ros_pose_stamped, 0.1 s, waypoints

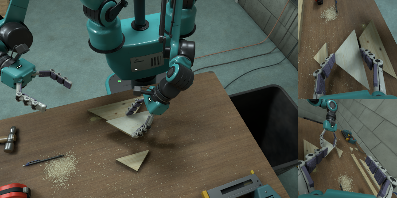R 448 -373 240, 63 71 -31, 77 -54 34, 116. L 497 -172 63, 0 -61 -79, -100 0 0, 81. Camera 907 -234 803, -55 16 -82, 28 96 0
right_pose: {position: {x: 0.4483, y: -0.3727, z: 0.2401}, orientation: {x: -0.664, y: -0.461, z: -0.572, w: 0.140}}
right_gripper: {position: 0.1160}
left_pose: {position: {x: 0.4970, y: -0.1721, z: 0.0627}, orientation: {x: 0.670, y: -0.669, z: 0.229, w: 0.229}}
left_gripper: {position: 0.0807}

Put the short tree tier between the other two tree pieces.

right_pose: {position: {x: 0.4482, y: -0.3726, z: 0.2401}, orientation: {x: -0.663, y: -0.461, z: -0.573, w: 0.140}}
left_pose: {position: {x: 0.5112, y: -0.2029, z: 0.0213}, orientation: {x: 0.670, y: -0.667, z: 0.233, w: 0.229}}
left_gripper: {position: 0.0709}
